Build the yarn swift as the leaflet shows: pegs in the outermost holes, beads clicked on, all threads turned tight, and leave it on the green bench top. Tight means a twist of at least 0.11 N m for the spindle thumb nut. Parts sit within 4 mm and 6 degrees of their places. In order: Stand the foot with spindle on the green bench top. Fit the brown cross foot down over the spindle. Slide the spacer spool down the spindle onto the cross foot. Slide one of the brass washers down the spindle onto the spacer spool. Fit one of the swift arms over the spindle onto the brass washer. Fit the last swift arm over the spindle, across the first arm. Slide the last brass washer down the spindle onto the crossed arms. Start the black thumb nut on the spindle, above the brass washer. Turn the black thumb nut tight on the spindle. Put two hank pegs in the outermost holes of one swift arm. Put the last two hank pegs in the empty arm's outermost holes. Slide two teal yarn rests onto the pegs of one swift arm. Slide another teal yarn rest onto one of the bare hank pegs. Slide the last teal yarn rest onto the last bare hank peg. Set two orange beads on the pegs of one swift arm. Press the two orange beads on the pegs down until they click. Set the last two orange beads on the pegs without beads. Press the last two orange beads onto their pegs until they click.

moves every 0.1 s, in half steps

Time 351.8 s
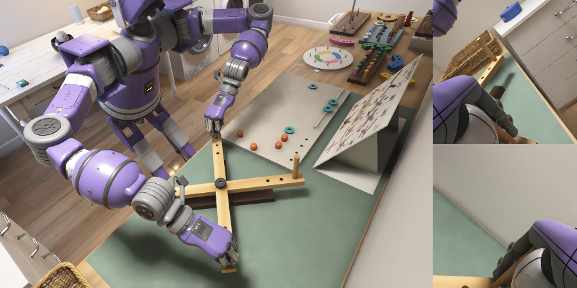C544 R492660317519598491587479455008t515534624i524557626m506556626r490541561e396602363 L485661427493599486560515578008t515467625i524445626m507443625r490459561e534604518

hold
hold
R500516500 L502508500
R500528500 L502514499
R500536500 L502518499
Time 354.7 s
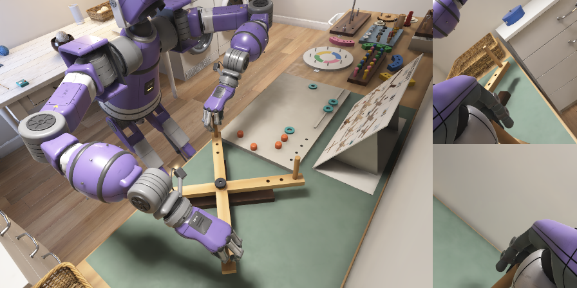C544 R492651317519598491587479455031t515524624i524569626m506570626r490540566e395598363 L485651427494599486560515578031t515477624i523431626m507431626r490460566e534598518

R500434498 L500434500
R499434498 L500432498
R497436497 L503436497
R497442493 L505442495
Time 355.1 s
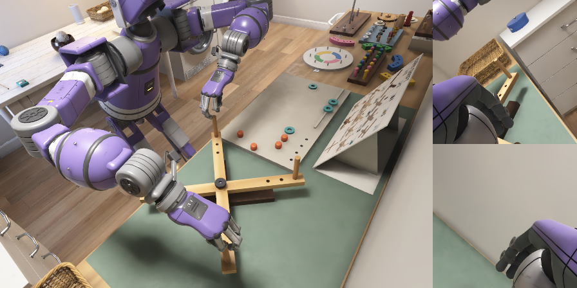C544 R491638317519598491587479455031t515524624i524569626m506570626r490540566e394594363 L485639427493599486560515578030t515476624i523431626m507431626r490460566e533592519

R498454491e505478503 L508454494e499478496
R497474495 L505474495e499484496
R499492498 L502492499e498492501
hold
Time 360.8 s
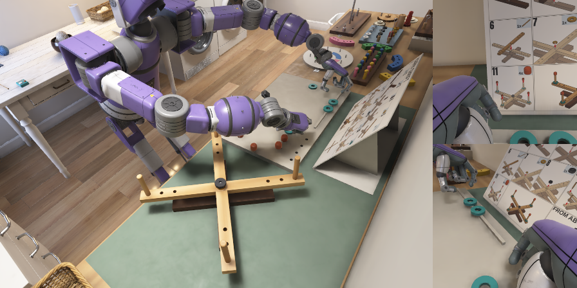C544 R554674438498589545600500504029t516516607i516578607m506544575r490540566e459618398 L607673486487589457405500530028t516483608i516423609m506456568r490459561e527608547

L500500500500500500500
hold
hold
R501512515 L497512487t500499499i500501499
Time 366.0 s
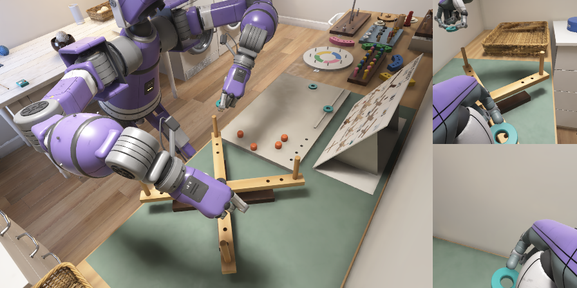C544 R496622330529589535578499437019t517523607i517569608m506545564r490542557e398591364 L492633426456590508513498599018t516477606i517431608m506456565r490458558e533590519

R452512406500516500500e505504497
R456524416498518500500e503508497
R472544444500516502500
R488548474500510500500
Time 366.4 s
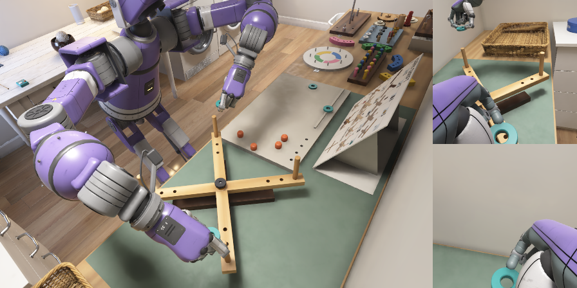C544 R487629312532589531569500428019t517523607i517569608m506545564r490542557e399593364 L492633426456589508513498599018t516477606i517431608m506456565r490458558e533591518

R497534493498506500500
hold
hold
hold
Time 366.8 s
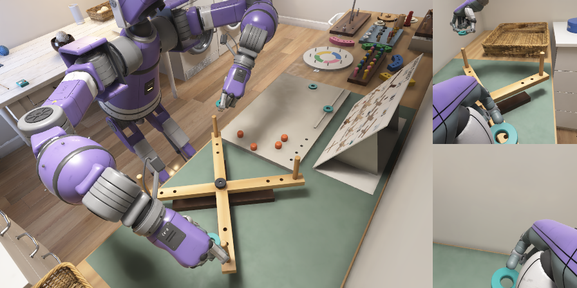C544 R487632312533589530568499427019t517523607i517569608m506545564r490542557e398595363 L492633426456589508513498599018t516477606i517431608m506456565r490458558e533591519

R510516511 L485518505499500498500
R520532521502500499500 L470536507
R523540524 L463540510499500498500
R520536521502500499500 L467538509499500498500e500504498
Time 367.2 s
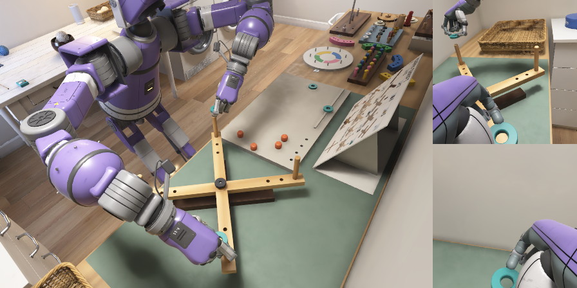C544 R491639316534589531568500427019t517523607i517569608m506545564r490542557e398597363 L486640427457590507513499599018t516477606i517431608m506456565r490458558e533592519

R513532515502500499500 L478532505e500504498
R505526505 L492526500e502506500
R502520500 L500522500
R500522500 L502520499
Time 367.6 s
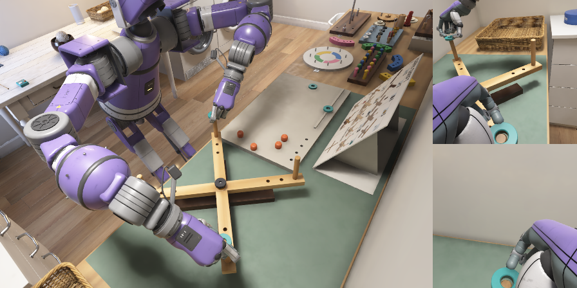C544 R492644317534588532568500427019t517523607i517569608m506545564r490542557e398599363 L484645428458590507513499599018t516477606i517431608m506456565r490458558e533593518

R500518500 L500518498
R500520502 L500520500
L500514500
R500504500
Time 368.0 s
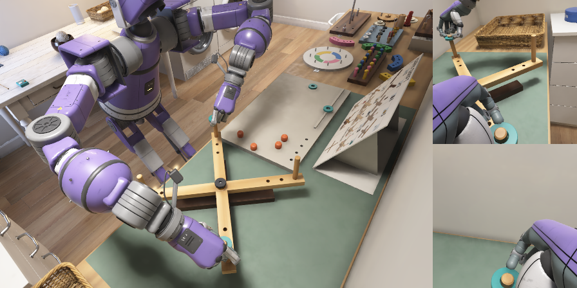C544 R492647317534588532568500427019t517523607i517569608m506545564r490542557e398601363 L484649427458590507513499599018t516477606i517431608m506456565r490458558e534595518

L500500500498500500500
hold
hold
R502514500 L500512500
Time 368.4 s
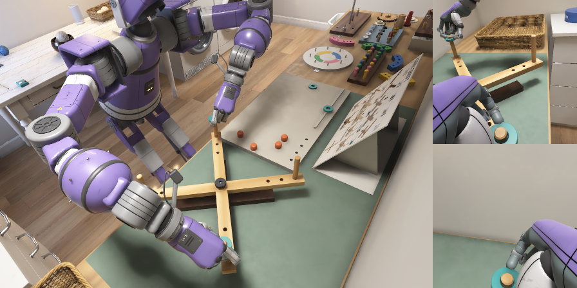C544 R492648317535588532568500427019t517523607i517569608m506545564r490542557e398601363 L484649427458590506513500599018t516477606i517431608m506456565r490458558e534595518

R502528500 L500528498
R502536500 L500536498
R500536500e506508499 L500536500
R500538500 L500536500
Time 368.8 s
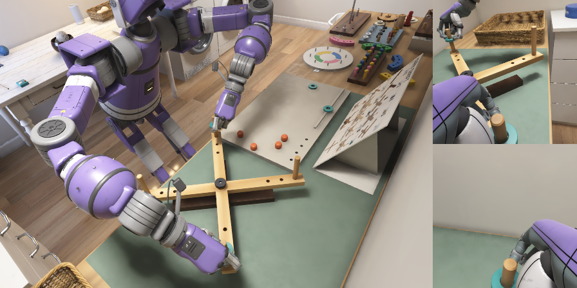C544 R492655317534588532568500427019t517523607i517569608m506545564r490542557e399603363 L484656427458590506513500599018t516477606i517431608m506456565r490458558e534599517

R500538500 L500538500
R502540500 L500538500e500512492
R502536500 L500536500
R500532500 L500530500
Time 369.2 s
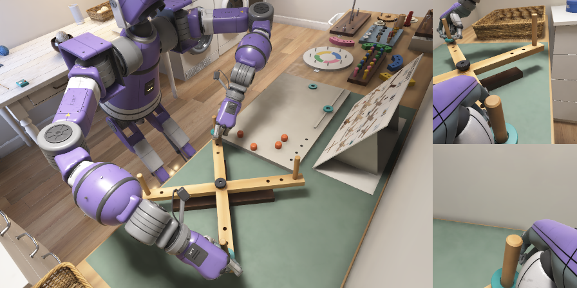C544 R493663317534588532568500427019t517523607i517569608m506545564r490542557e401607363 L484664427458590506513500599018t516477606i517431608m506456565r490458558e534602516

R500526500 L500526500
R500514500 L502516500
hold
hold
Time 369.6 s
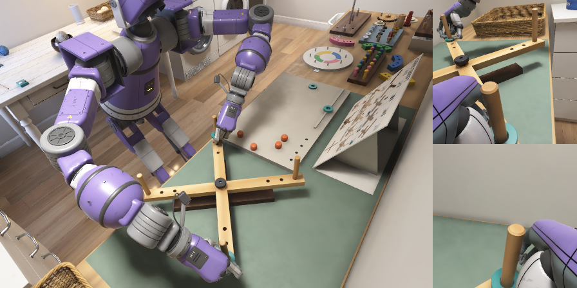C544 R493666317535588532568500427019t517523607i517569608m506545564r490542557e401609364 L484667427458590506513500599018t516477606i517431608m506456565r490458558e534604515

hold
Rt500502499i500498500 Lt500499500i500503499
Rt501500500i500499500 Lt500501500i500501500
Rt500499500i500501500 Li500499500
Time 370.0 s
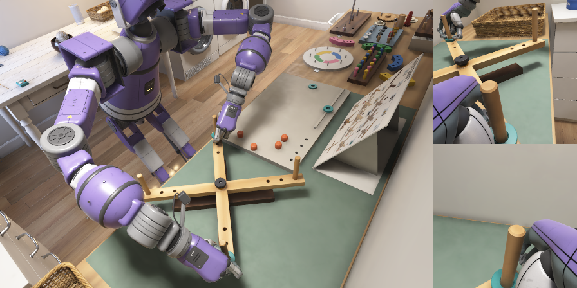C544 R493666317534588532568500427019t517523607i517569608m506545564r490542557e401609364 L484667427458590506513500599019t516478606i517431608m506456565r490458558e534604515

Rt500498500i500502500 Lt500502500i500498500
Rt499497500i500503500 Lt500503500i500498500
Rt499496500i500504500 Lt500503500i500497500
Rt499495500i499507500m500499504r500499504 Lt499505501i499493500m500500504r500501503
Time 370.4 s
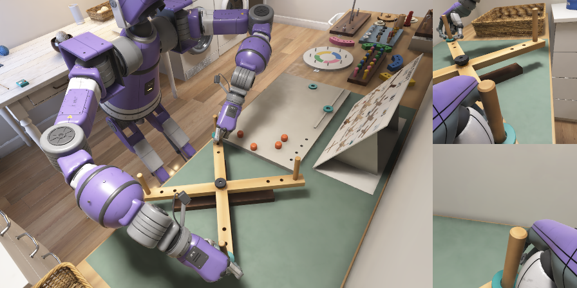C544 R493666317534588532568500427024t516519607i517572608m506545564r490542557e401609364 L484667427458590506513500599024t516481606i517428608m506456565r490458558e534604515

Rm500500506r500499505 Lt499503500m500500506r500501505
Rm500500506r500499506 Li499496499m500500506r500501506
Rm500500506r500499505 Lt500501500m500500505r500500505
R497492497 L504488499m500500504
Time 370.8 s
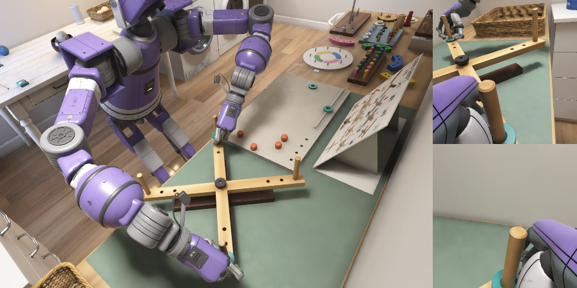C544 R493666317534588532568500427029t516516607i516577608m506544572r490540564e401609364 L484667427458590506513500599029t516483607i516422607m506457572r490460564e534604515

R490474489r500500502 L513470497r500500502
R480462487m500500502r500500501 L520454501500496500500
R468462488497500503500m500500501r500500501 L521446507500486500500
R448462492494500507500 L531458524500476500500e498468551
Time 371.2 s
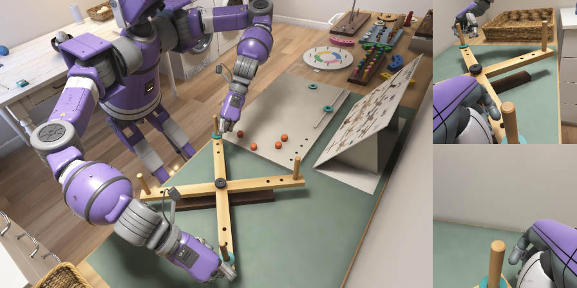C544 R487658315533589530568500427029t516516607i516577608m506544574r490540566e398606363 L489657428457590503506500600029t516484607i516422607m506457574r490460566e534600519

R429460495491500510500 L552488547500468500500e493480574
R416456499489500514500 L567508563500464500500e487494598
R410456499486500515500e422468510 L574514571500462502500e479502606
R410456497487498513500 L574514571500462502500
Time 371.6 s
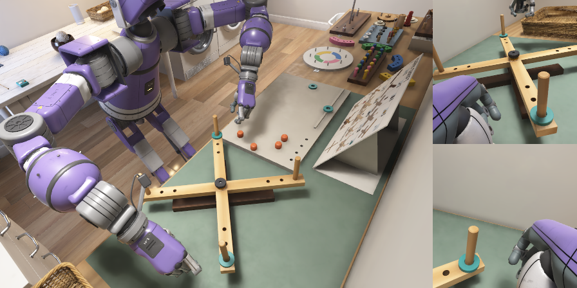C544 R469649314524595521568499426029t516516607i516577608m506544574r490540566e382599365 L504658441458590491479500598029t516484607i516422607m506457574r490460566e531598539

R410458497489498514500 L576514569500462500500
R410458497489500514500 L576514569502460500500
R410456497489500514500 L574514569500460500500
R410458497488500516500 L574514569500462500500
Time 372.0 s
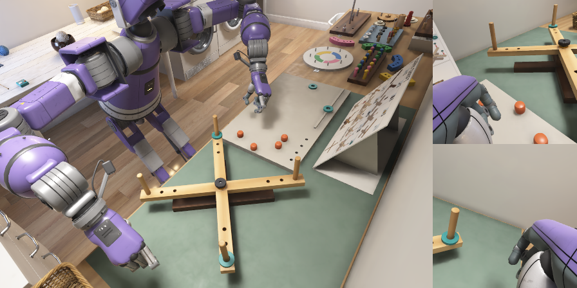C544 R448640313515598513568499427029t516516607i516577608m506544574r490540566e367598369 L520661456462590478451501587029t516484607i516422607m506457574r490460566e522601558

R412458498488500516500 L574514569500462500500
R412456498489500514500 L576514571500462500500
R412456498489500514500 L574514571500462500500
R420464498490500514500 L574514569502462500500
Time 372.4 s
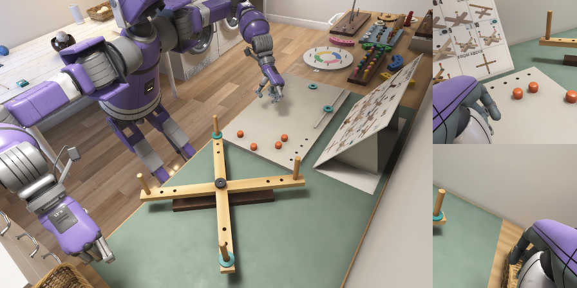C544 R431632312506600504568499426029t516516607i516577608m506544574r490540566e356599375 L534664469468590469431500572029t516484607i516422607m506457574r490460566e513603571

R439472498493500511500 L574514569500462500500
R461482499496498507500 L574514569500462500500
L574514569500462498500
R496498499500500502500 L576516569500460498500
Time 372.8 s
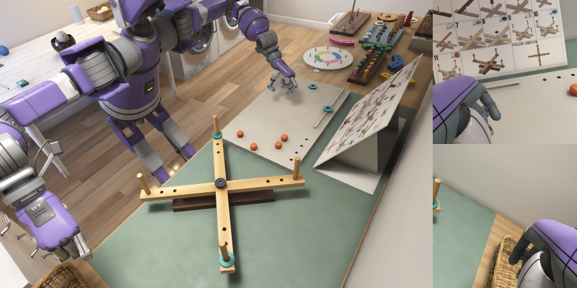C544 R421627312500600500568500427029t516516607i516577608m506544574r490540566e352599377 L553667485480590460411500546029t516484607i516422607m506457574r490460566e506603578

L576514569500460500500
L574514569500460500500
L574514569500460500500
L573514567500462500500
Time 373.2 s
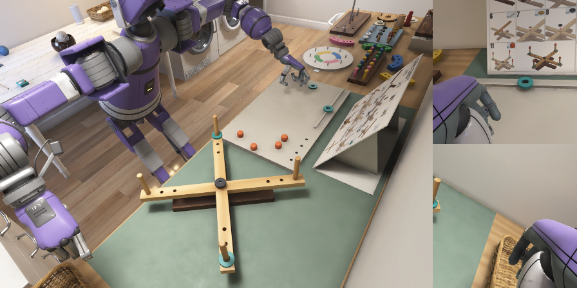C544 R421627311500600500568500427029t516516607i516577608m506544574r490540566e352599377 L567670498490589456402500522029t516484607i516422607m506457574r490460566e503603580

L574514569500460500500
L573512567500462500500
L573512567500462500500
L566512561500464500500
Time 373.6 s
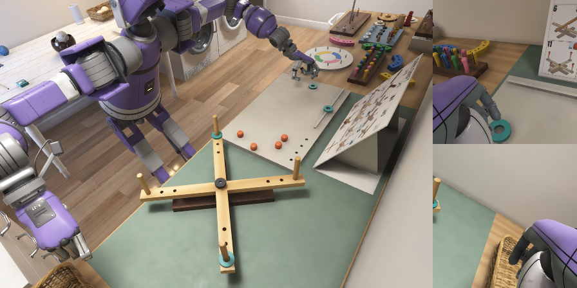C544 R421627311500600500568500427029t516516607i516577608m506544574r490540566e352599377 L586673515504589455401499489029t516484607i516422607m506457574r490460566e504603579

L554510550500470498500
L534506531502482499500
L515504514
L503502503500498500500
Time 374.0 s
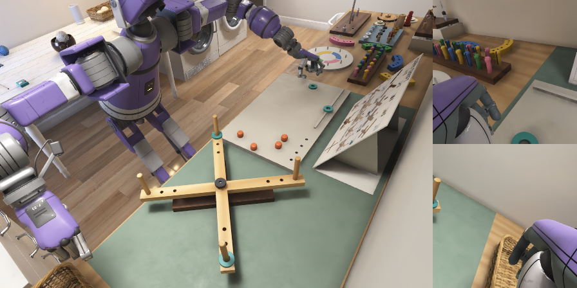C544 R421627311500600500568500427029t516516607i516577608m506544574r490540566e352599377 L592674521510589456402500478029t516484607i516422607m506457574r490460566e507603577

L500500500
hold
L500506492
L503518480
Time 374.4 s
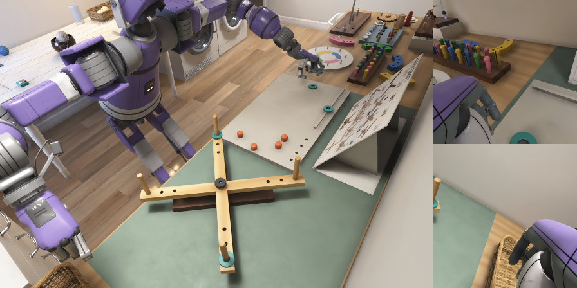C544 R421627311500600500568500427029t516516607i516577608m506544574r490540566e352599377 L592675519510589456402500478029t516484607i516422607m506457574r490460566e507603577

L505530472
L505538470
L505534479
L503526486
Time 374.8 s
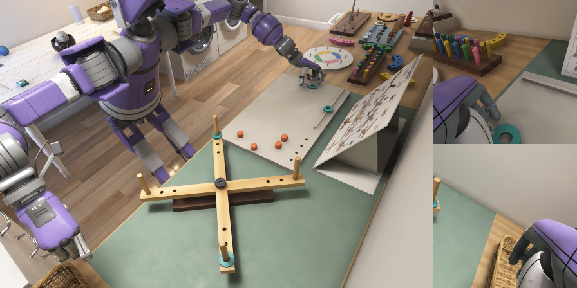C544 R421628311500600500568500427029t516516607i516577608m506544574r490540566e352599377 L593682514510589456402500478029t516484607i516422607m506457574r490460566e512605572

L502514492
hold
hold
Lt500498499i500503500
Lt501492499i501508500
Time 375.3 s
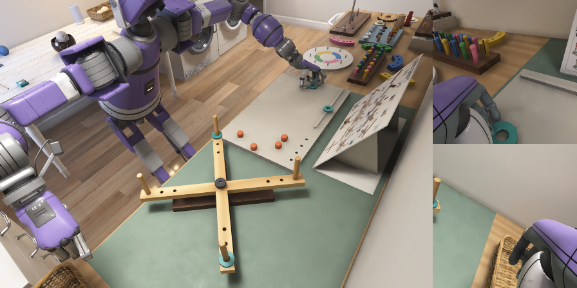C544 R421627311500600500568500427029t516516607i516577608m506544574r490540566e352599377 L593683513510589456402500478028t516483607i516424607m506457574r490460566e513606571

Lt501488500i501512501
Lt500498500i500501500m500500499
Lt500504500i500500499m500500501
Lt500503499i500502498m500500499r500500499
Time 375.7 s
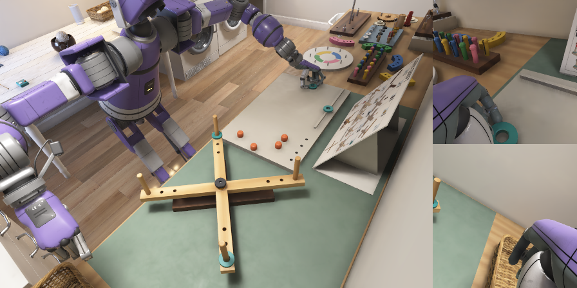C544 R421627311500600500568500427029t516516607i516577608m506544574r490540566e352599377 L593683513510589456402500478022t516479606i517429607m506457574r490460566e513606571

Lt500499499i501505499m500500497r500500497
hold
Lt500497500i500503500m500500497r500500497
Lt500497500i500504500m500500497r500500497
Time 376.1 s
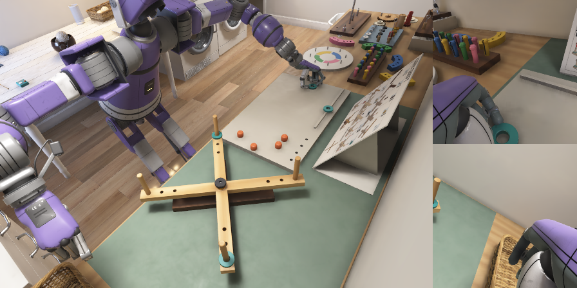C544 R421627311500600500568500427029t516516607i516577608m506544574r490540566e352599377 L594683513510589456402500478019t516478606i517432607m506456570r490460562e513606571

Lm500500497
L498498500t501497499i501505499m500500497r500500497
L495486497m500500497
L491472487t500497499m500500497r500499498
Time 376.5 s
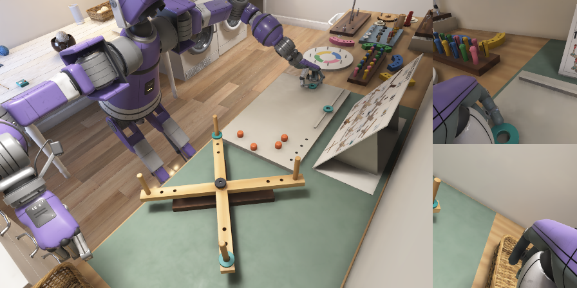C544 R421627311500600500568500427029t516516607i516577608m506544574r490540566e352599377 L593681513510589456402500478018t517477607i517431608m506456567r490460559e512605571

R500500500 L479466458
L470466427t499498499i500504498m500499499r500499499
L466466410t499499499i500503499m500499500
L465466405m500500502r500500501
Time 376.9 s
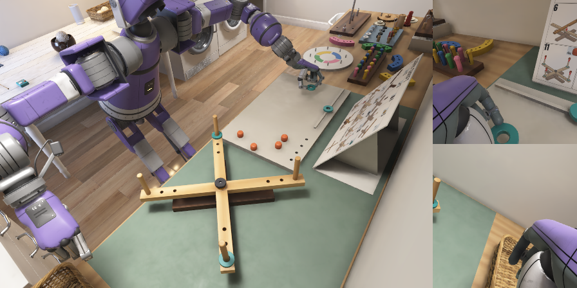C544 R421628311500600500568500427029t516516607i516577608m506544574r490540566e352599377 L586674497510589456402500478019t517477607i517431608m506456565r490458558e514605570

L462466402i501504499
L462466402498500500500r500500502e533498458
L463466403e537492449
L465466405
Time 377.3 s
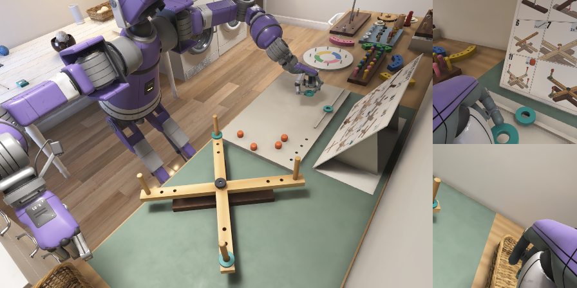C544 R421628311500600500568500427029t516516607i516577608m506544574r490540566e352599377 L578666476510589455403500478019t516477607i517432608m506456567r490458560e520604561

L463466403
L462466402
L463466403
L463466405
